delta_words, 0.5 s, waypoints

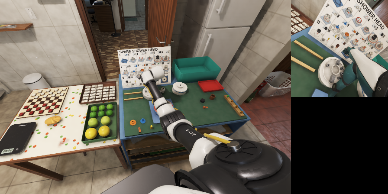R 33 607 661, -1 100 -1, -17 1 99, 96, tips 15 -27 113, 21 124 111, 4 125 111, -12 127 108, -30 122 87. Base. Camera 701, 0 74 68, 100 0 0

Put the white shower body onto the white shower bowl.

R left 1 down 20 away 4 tipaway 1t500494497i500501500m500501501r500500500l500500499 B500500500
